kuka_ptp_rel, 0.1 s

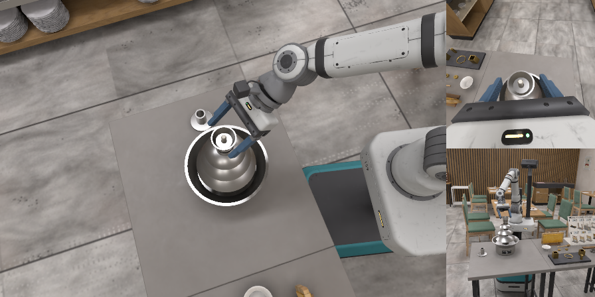R joints 22 7 119 65 36 84, 585 -86 333, 67 30 -68, 42 -91 1, 80. Torso joints 489. Camera 590 171 999, 0 -33 -95, -99 11 -4

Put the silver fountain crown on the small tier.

PTP_REL {A1 0.46, A2 -0.54, A3 0.32, A4 -0.29, A5 0.43, A6 0.04}
